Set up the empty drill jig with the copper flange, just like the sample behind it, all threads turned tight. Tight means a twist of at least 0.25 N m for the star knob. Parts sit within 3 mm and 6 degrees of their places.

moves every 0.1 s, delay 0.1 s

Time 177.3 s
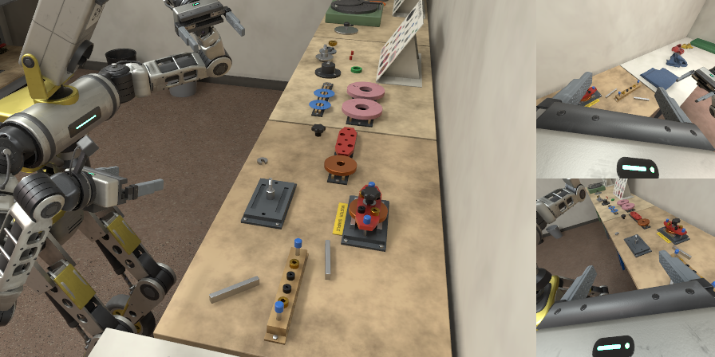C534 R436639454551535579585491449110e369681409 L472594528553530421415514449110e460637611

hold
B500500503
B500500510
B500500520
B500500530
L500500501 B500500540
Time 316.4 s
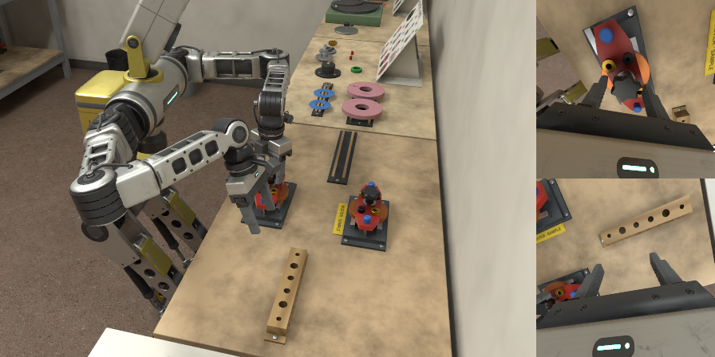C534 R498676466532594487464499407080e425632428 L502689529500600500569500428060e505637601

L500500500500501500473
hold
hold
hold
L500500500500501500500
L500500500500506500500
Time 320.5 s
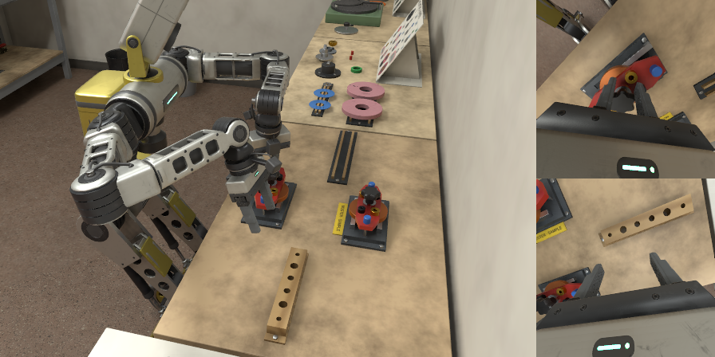C534 R498676466532594487464500407080e425632428 L500689536498600507591499541033e505640604

L501500498
L500500499
L500500500499500500529
hold
hold
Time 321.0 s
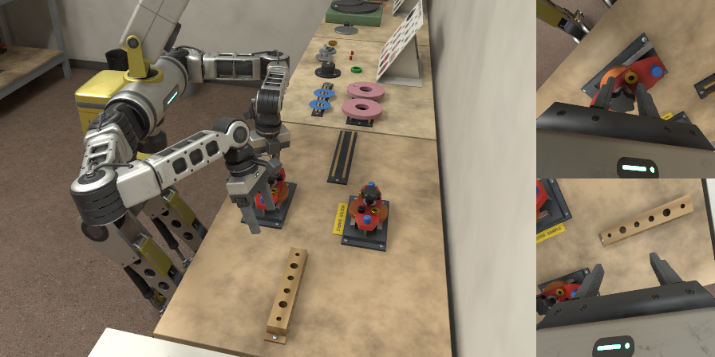C534 R498676466532594487464500407080e425632428 L499689536498600506592500540054e506640604

hold
hold
L501500498499498500500
L502500495499496499500
L504499491498494499500
L505498487496491498500
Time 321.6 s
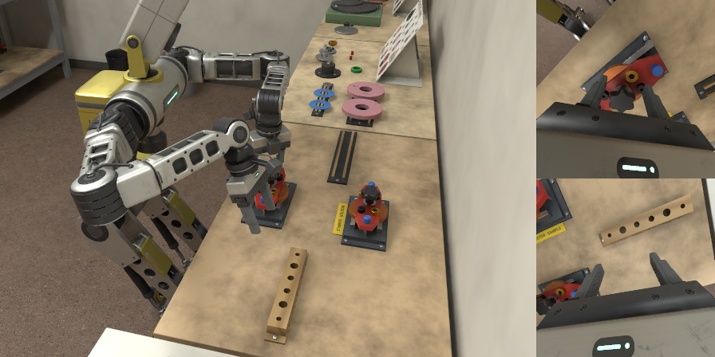C534 R498676466532594487464500407080e425632428 L500689535498600505590500543062e505640604

L505499487496490498500
L504499490497493499500
L503499494498496500500
L501500498
hold
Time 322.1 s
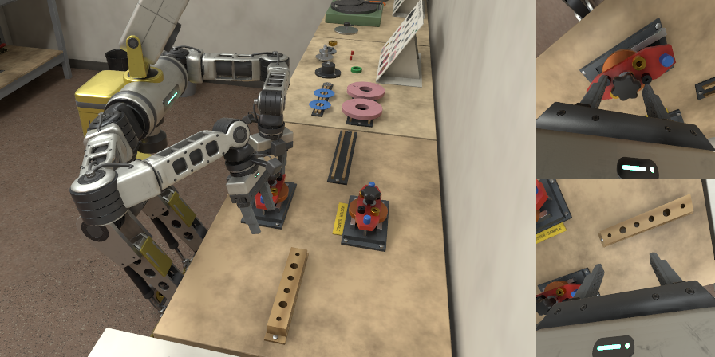C534 R498676466532594487464500407080e425632428 L502689529500600499583501555062e505640602

hold
L500500500500500499471
hold
L500500500
hold
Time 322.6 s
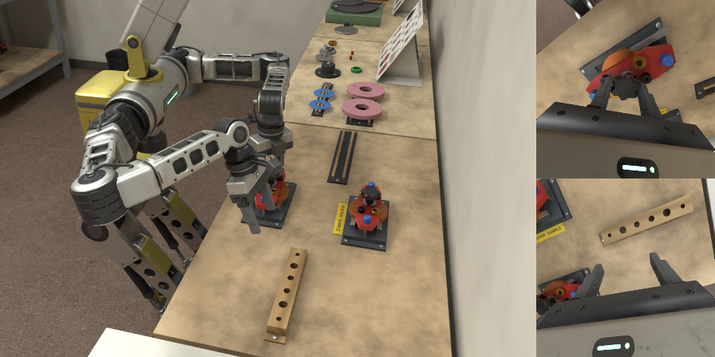C534 R498676466532594487464500407080e425632428 L502689529501600499583500555044e505640602

L500500500500499501500
L500500500500494501500
L500500500500488501500
L500500500500479501500
L500500500500473501500
L500500500500474501500
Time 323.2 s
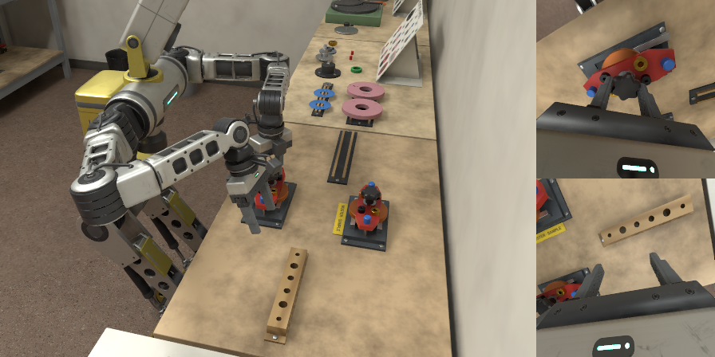C534 R498676466532594487464500407080e425632428 L502689529501600499575500567044e505640602

L500500500500480500500
L500500500500487500500
hold
hold
L500500500500491501500
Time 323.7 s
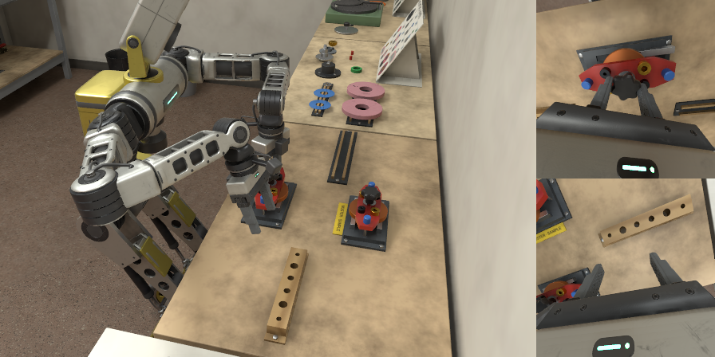C534 R498676466532594487464500407080e425632428 L502689529501600499557500582044e505640602

L500500500500486501500
L500500500500477500500
L500500500500468500500
L500500500500464500500
L500500500500463500500
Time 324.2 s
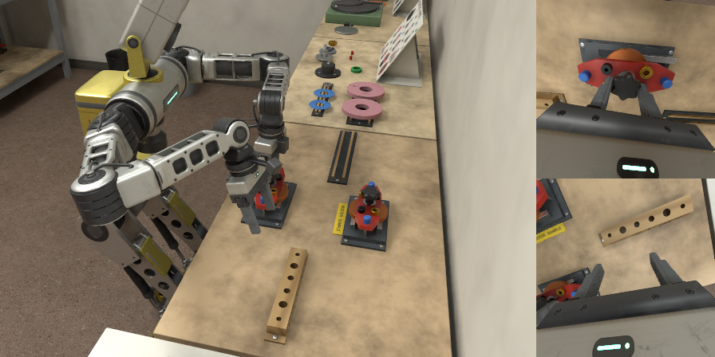C534 R498676466532594487464500407080e425632428 L502689529501600500532500595044e505639602

L500500500500456500500
L500500500500449501500
L500500500500446501500
L500500500500445501500
R500500500 L500500500500446501500
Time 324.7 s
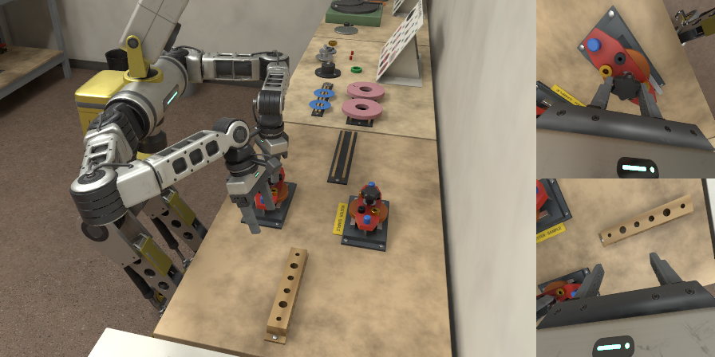C534 R498676466532594487464500407080e425632428 L502689530502600500451501587044e505639601

L500500500500447501500
L500500499500447501500
L500500499500447500500
R500500500 L500500499499447500500
L500500499499447500500
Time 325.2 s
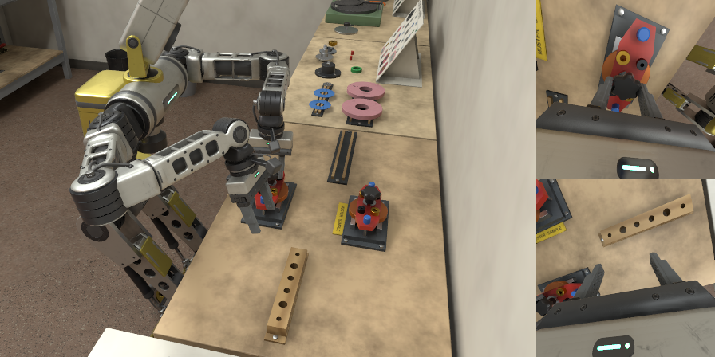C534 R498676466532594487464500407080e425632428 L502689530501600501400501503044e505639601

L500500499500447500500
L500500499499447500500
L500500499499447500500
L500500499500447500500
L500500499499447500500
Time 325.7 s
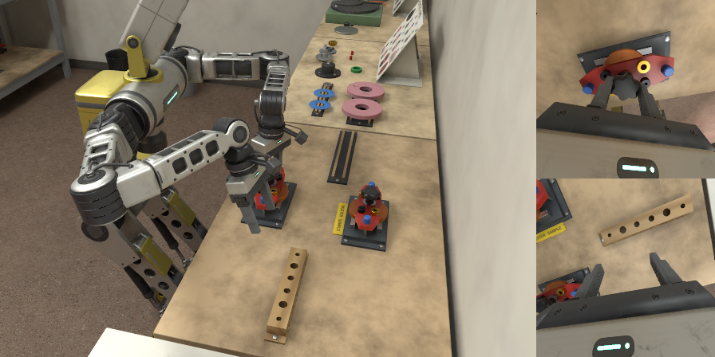C534 R498676466532594487464500407080e425632428 L502688530499600501445501417044e505638601

L500500499499447500500
L500500499500447500500
L500500499500447499500
L500500499500447499500
L500500500500449500500
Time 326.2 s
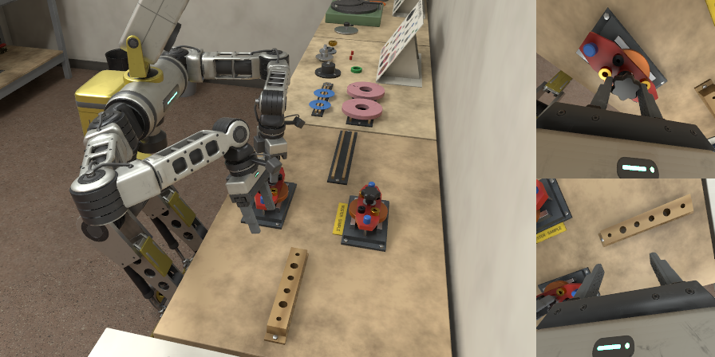C534 R498676466532594487464500407080e425632428 L502688530499600500541501409044e505638601

L500500500500458500500
L500500500500470499500
L500500500500483500500
hold
hold
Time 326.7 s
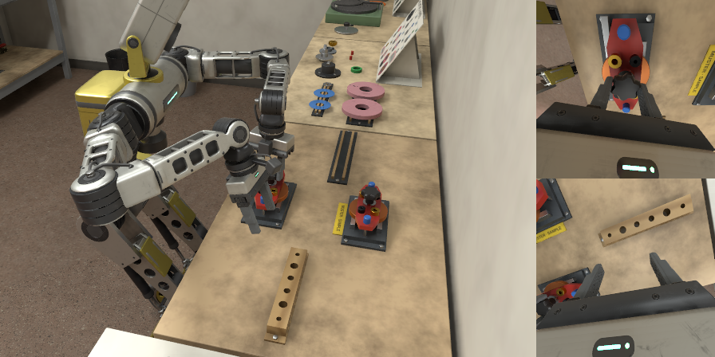C534 R498676466532594487464500407080e425632428 L502688529499600499589501455044e505637602

L500500500500500500516
hold
hold
hold
L500498500
L500491500
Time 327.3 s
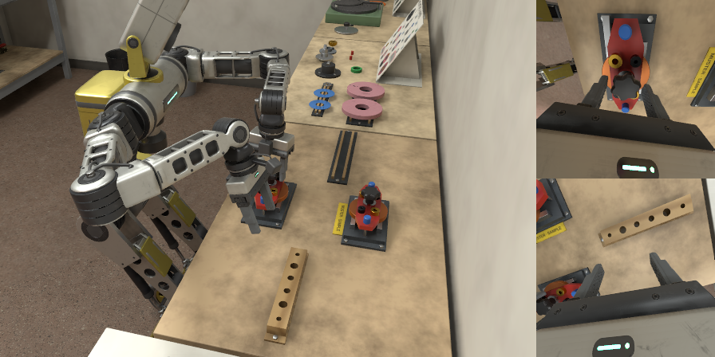C534 R498676466532594487464500407080e425632428 L502688529499600499590501456060e505637602

L500483500500501499500
L500482504501506498500
L499485509501511497500
L499490513501515496500
L499495515502517496460
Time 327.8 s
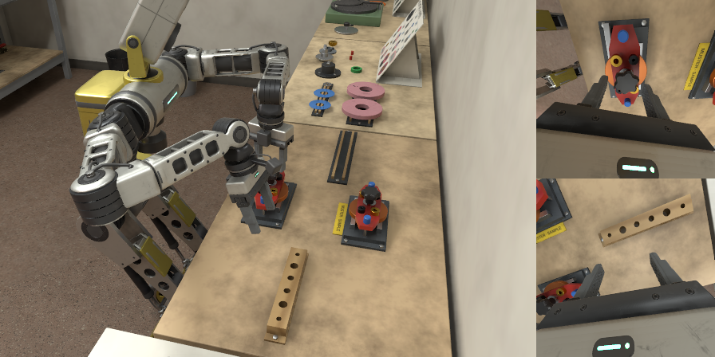C534 R498676466532594487464500407080e425632428 L502681531502600500586498448060e505633603

L500498515503517496460
L499500514503518495460
L499502514502518495481
L499502514502517496500
L500502515502517496500
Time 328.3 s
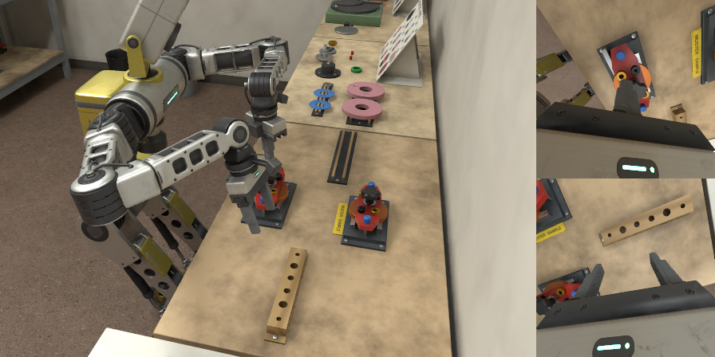C534 R498676466532594487464500407080e425632428 L502680539511599502563495422000e505631610

L499502515502518496500
L499503514502518495500
L499503514503518495500
L499503514503517496500
L499503514502517496500
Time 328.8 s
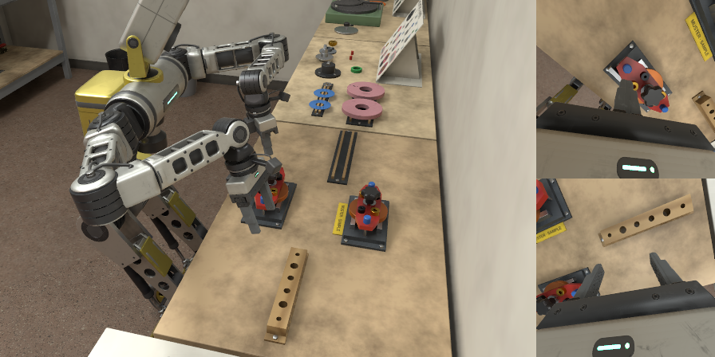C534 R498676466532594487464500407080e425632428 L501681548520598501532494406000e505631618

L500505514502518495500
L499507514502518495500
L499511513502517496500
L499516513502517496500
L499526513502517496500
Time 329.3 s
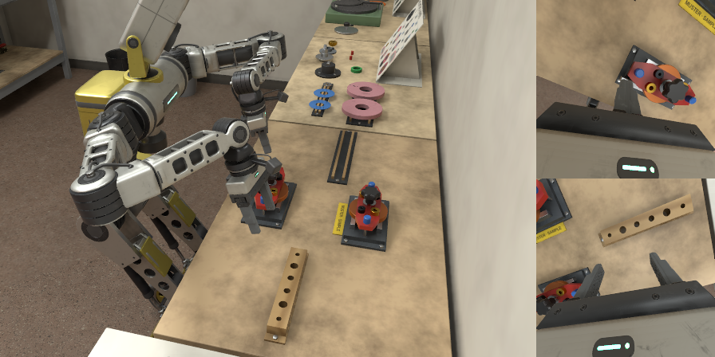C534 R498676466532594487464500407080e425632428 L501685555528596496498497400000e503633627

L499534512502515496500
L499534507501509497500
L499529503501504499500
L500520501e500509499
L500511500e501502500
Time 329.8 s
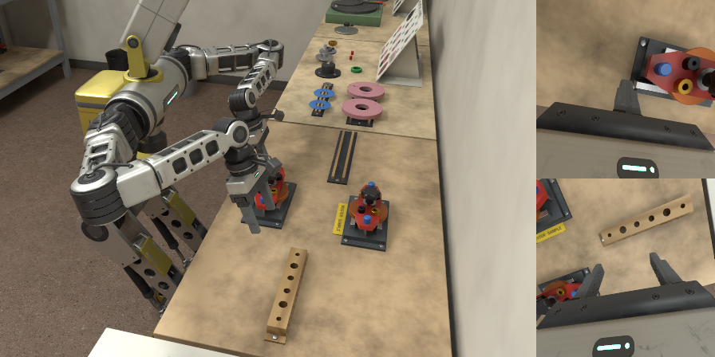C534 R498676466532594487464500407080e425632428 L500701560533594492476500403000e502642633

L500506500
L500503500
hold
hold
hold
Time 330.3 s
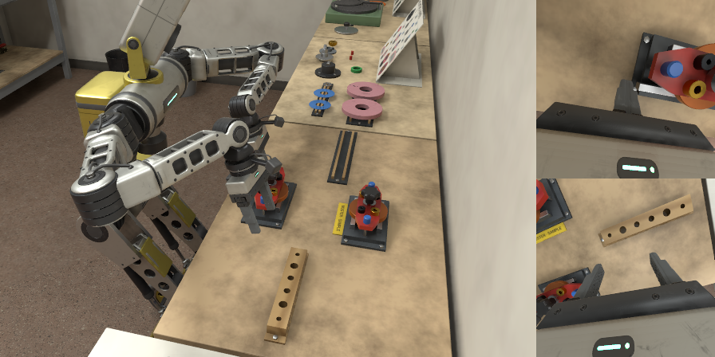C534 R498676466532594487464500407080e425633428 L500705560533594492476500403000e502643633

L499500498
L499500495
L499500493
L498500493
L498500492
L497500490
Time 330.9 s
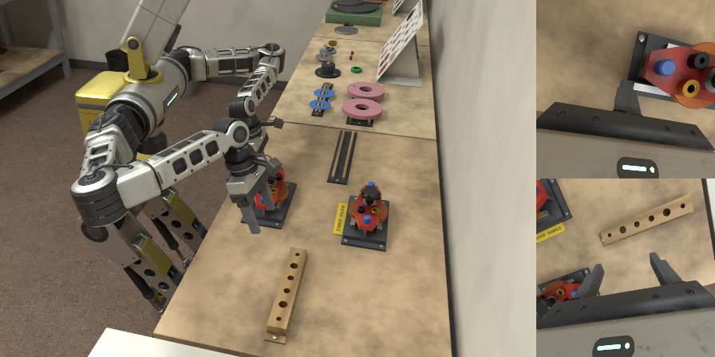C534 R498676466532594487464500407080e425633428 L500705558533594493476501403000e503643630

L497500488
L497500486
L497499486
L496499487
L497499489
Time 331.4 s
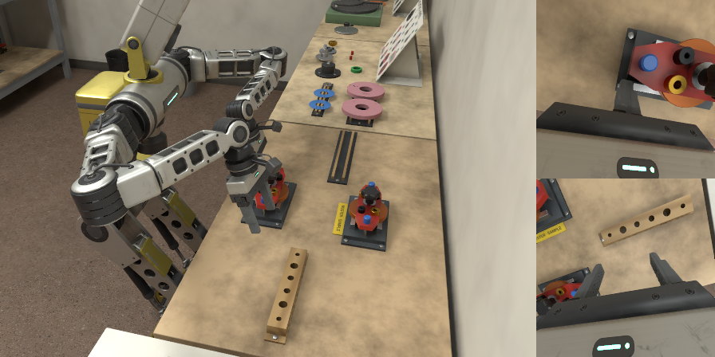C534 R498676466532594487464500407080e425633428 L498705553533594493477501403000e504644624

L497499491
L498499492
L498499494
hold
hold
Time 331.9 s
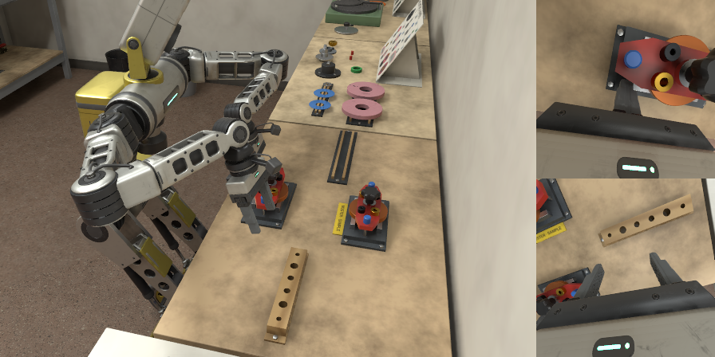C534 R498676466532594487464500407080e425633428 L498705549533594493477501403000e505644620

hold
L499499497
L498499496
L498499495
hold
L499498496
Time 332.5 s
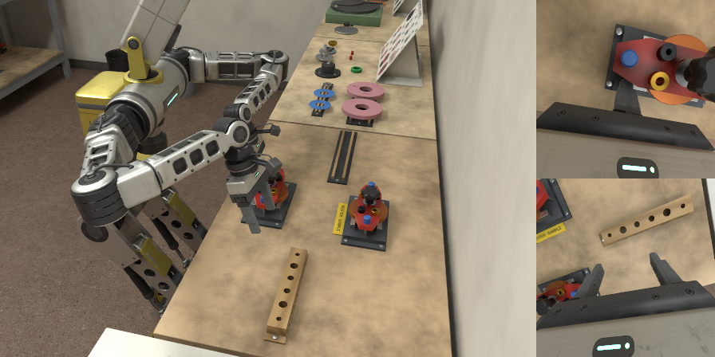C534 R498676466532594487464500407080e425633428 L497705548533594494477501403000e505644619

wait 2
L499498500
L499498504498501500500
L497494506
L496490507
L497480504
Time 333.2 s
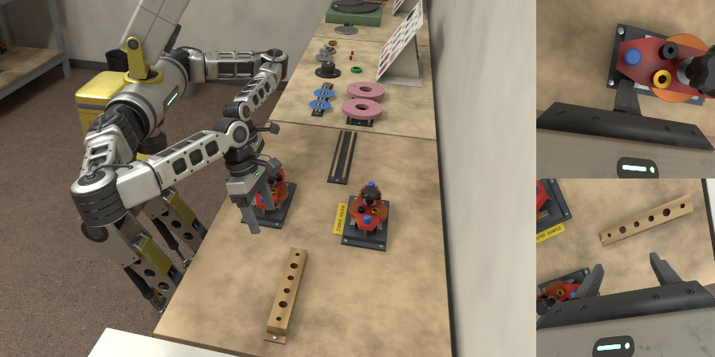C534 R498676466532594487464500407080e425633428 L497704550533594492476500403000e505644621

L499469501500498500500
L501464496499492502500e500478495
L503465492499486504500
L504473491498483505500
L503482491498482505500
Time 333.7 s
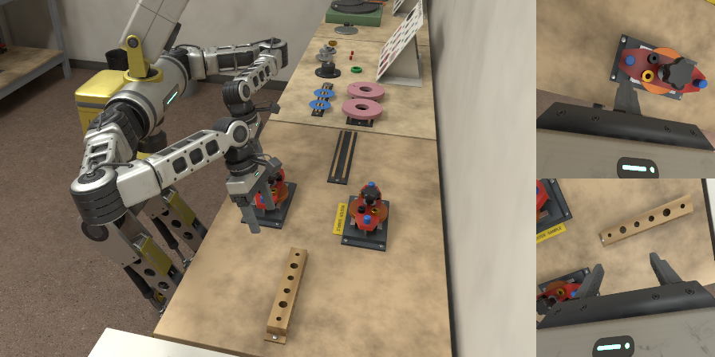C534 R498676466532594487464500407080e425632428 L496688549531595494488498401000e505635620

L503488490498482504500
L503492489498482504540
L503495490498482505540
L504495490498481505540
L504496490498481504525
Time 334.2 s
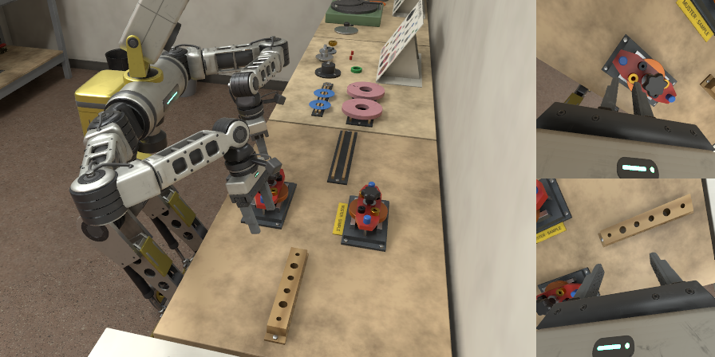C534 R498676466532594487464500407080e425632428 L498681544523597500523495403040e505633613

L503498489498482504500
L503498489498482505500
L502498490497482505500
L503498490497482504500
L503499489498482504500
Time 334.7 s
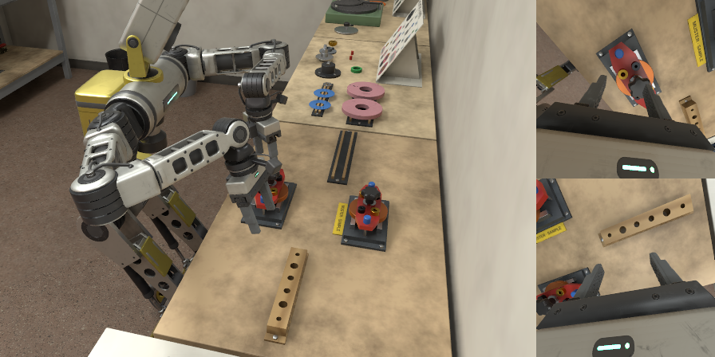C534 R498676466532594487464500407080e425632428 L500679538513599502556494417065e505633607

L503499489498482505500
L503500489498482505500
L503502489498482504500
L503505489498483504500
L502511492498487503500
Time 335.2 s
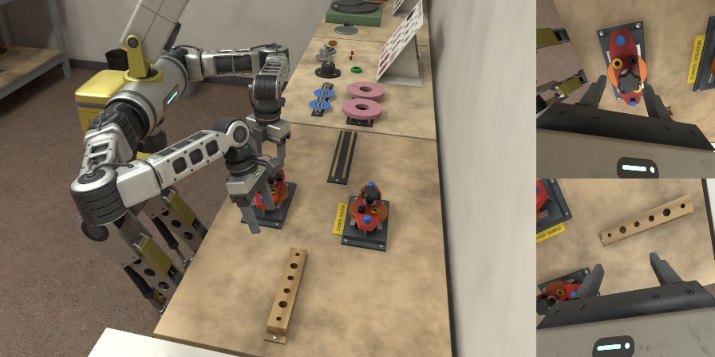C534 R498676466532594487464500407080e425632428 L502679532504600502582498442065e505634602

L501516496499492502500
L500515498
L500511499499499500500
L500508500
L501506501
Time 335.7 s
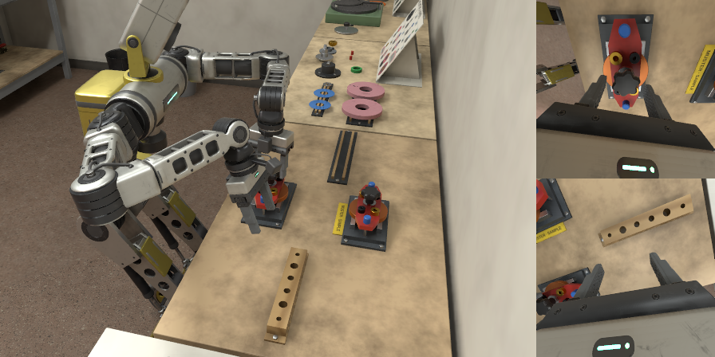C534 R498676466532594487464500407080e425632428 L502686529500600500589500454065e505638601

L500504500
L500503500
hold
hold
hold
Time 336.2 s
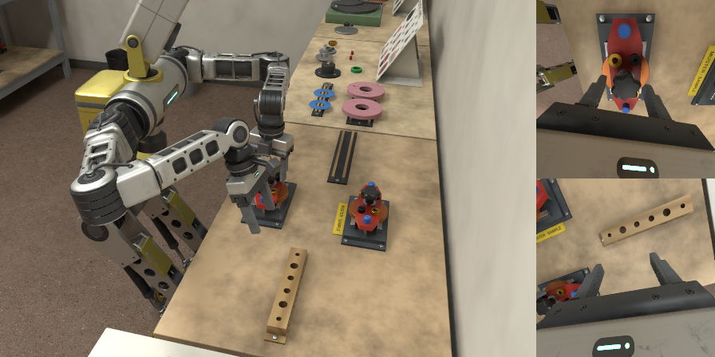C534 R498676466532594487464500407080e425632428 L502688529500600500589500454065e505640601

L500500500500500500469
hold
hold
hold
L500500500500509500500
L500500500500524500500
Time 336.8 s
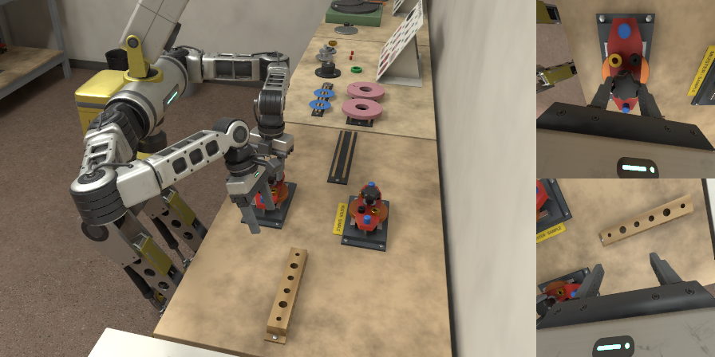C534 R498676466532594487464500407080e425632428 L502688529500600500589500454044e505640601

L500500500500537500500
L500500500500547500500
L500500500500553500500
L500500499500555500500
L500500499500555500500
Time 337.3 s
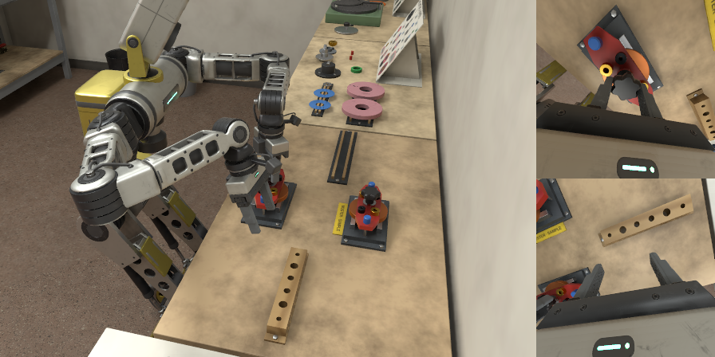C534 R498676466532594487464500407080e425632428 L502688529500600500535500406044e505640601

L501500499500554500500
L501500499500554500500
L501500499500555500500
L500500499500555500500
L500500498500554500500
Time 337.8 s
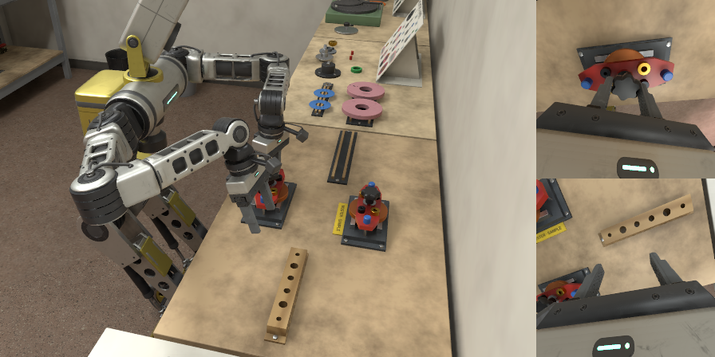C534 R498676466532594487464500407080e425632428 L502689530500600500437500422044e505640601

L500500498500554500500
L500500498499555500500
L500500498499555500500
L500500498500555500500
L499500498499555500500
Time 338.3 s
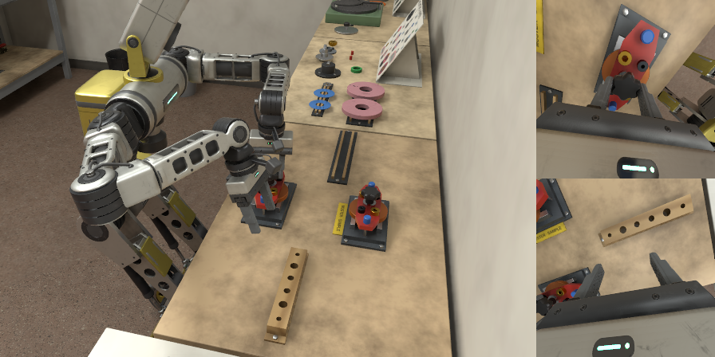C534 R498676466532594487464500407080e425632428 L502689530500600500401500515044e505640601

L499500498499555500500
L499500498499555500500
L499500498499554500500
L499500498500554500500
L499500498500555500500
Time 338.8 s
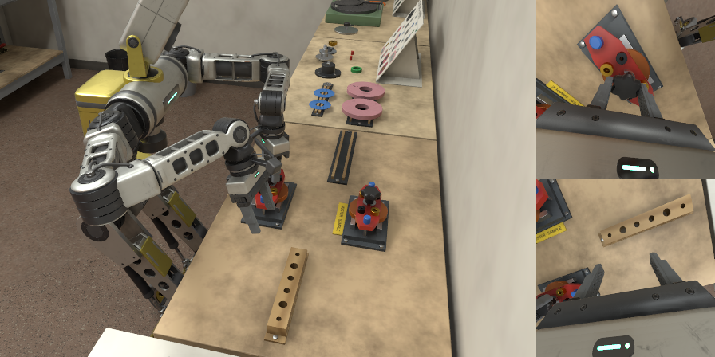C534 R498676466532594487464500407080e425632428 L503689530500600500463500593044e505640601

L499500499500555500500
L499500499500555500500
L499500499500555500500
L499500499500555500500
L499500499500551500500
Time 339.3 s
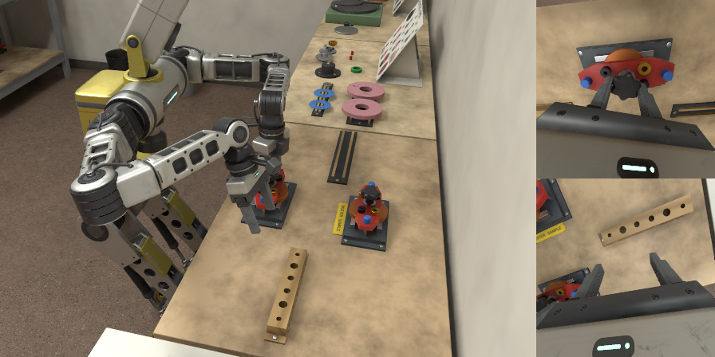C534 R498676466532594487464500407080e425632428 L503689529501600500562500579044e505640601

L499500500500543500500
L499500500500530500500
L499500500500514500500
hold
hold
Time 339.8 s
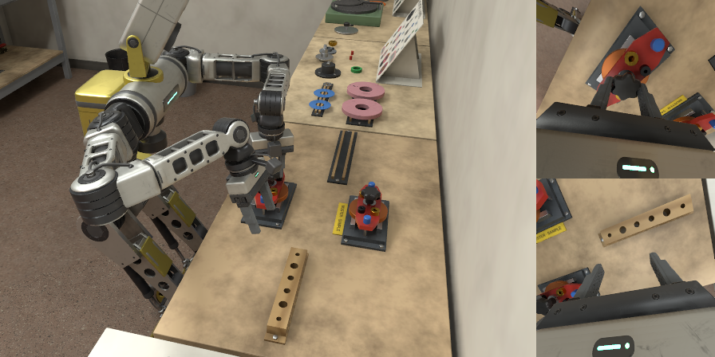C534 R498676466532594487464500407080e425632428 L502689529500600500597500523044e505640601

L499500500500500500516
hold
hold
hold
L501500500500499500500
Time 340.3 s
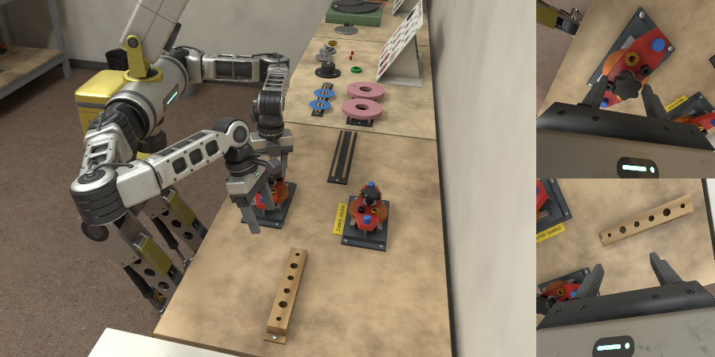C534 R498676466532594487464500407080e425632428 L502689529500600500597500523060e505641601

L501500500500493500500
L500500500500485500500
L500500500500469500500
L500500500500453500500
L500500500500447500500
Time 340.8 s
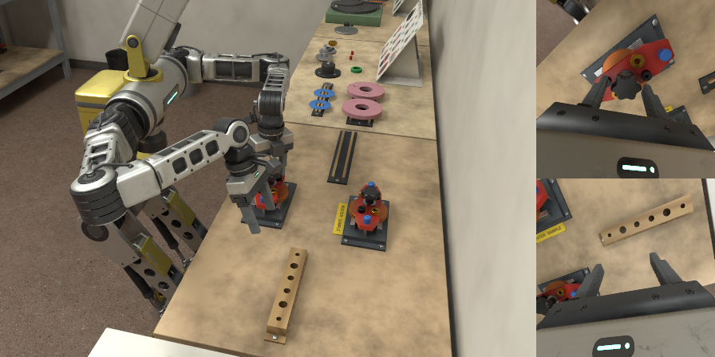C534 R498676466532594487464500407080e425632428 L502689529501600500583500556060e505640601

L500500500500446501500
L500500500500446501500
L500500500500445500500
L500500500500445500500
L500500500500446500500
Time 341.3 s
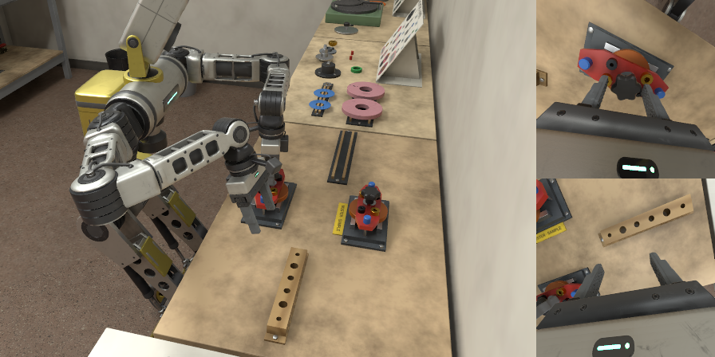C534 R498676466532594487464500407080e425632428 L502689529500600500493500600060e505640601

L500500500500446500500
L500500500500445500500
L500500500500445500500
L500500500500446500500
L500500500500446500500
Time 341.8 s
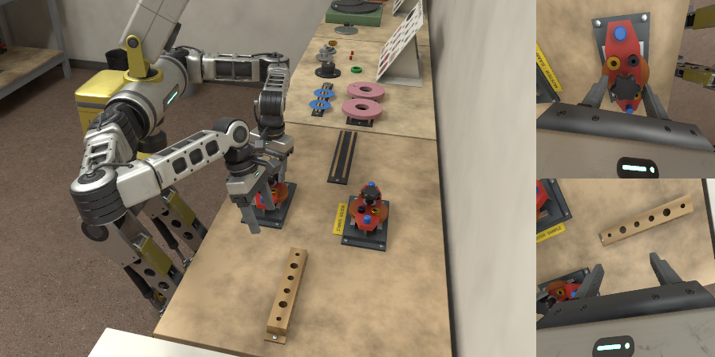C534 R498676466532594487464500407080e425632428 L502689529500600500411500545060e505640601

L500500500500446500500
L500500500500446500500
L500500500500445500500
L500500500500445500500
L500500500500446500500
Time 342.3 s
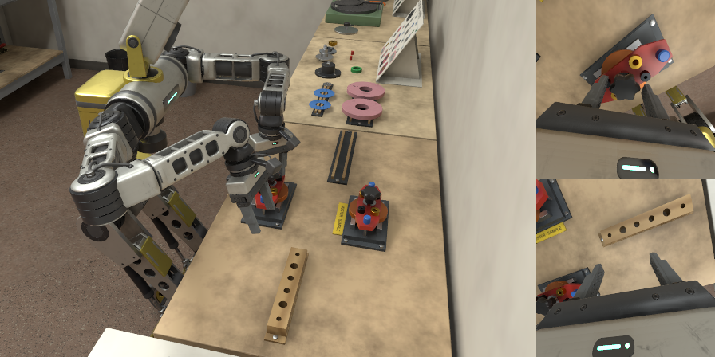C534 R498676466532594487464500407080e425632428 L502689529500600500416500445060e505640601

L500500500500446500500
L500500500500445500500
L500500500500445500500
L500500500500446500500
L500499500500446500500
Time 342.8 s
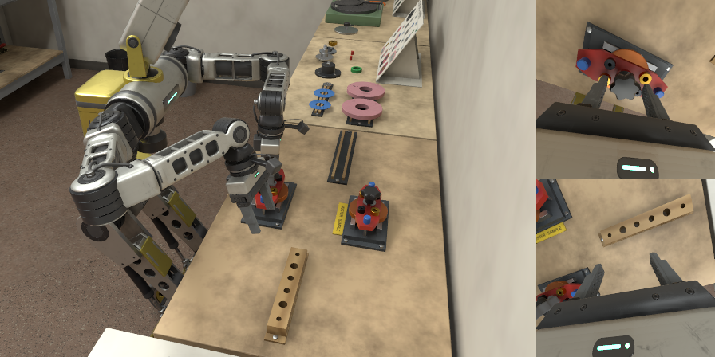C534 R498676466532594487464500407080e425632428 L502689529500600500505500400060e505640601

L500499500500448500500
L500500500500462500500
L500500500500479500500
L500500500500491500500
L500500500500497500500
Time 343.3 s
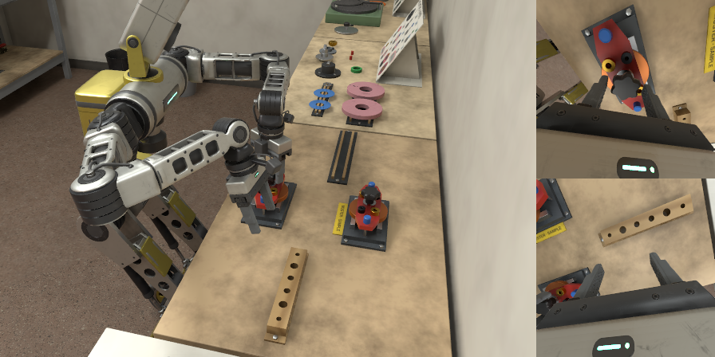C534 R498676466532594487464500407080e425632428 L502689529500600500568499427060e505639601

hold
hold
L500500500500500500473
hold
hold
hold
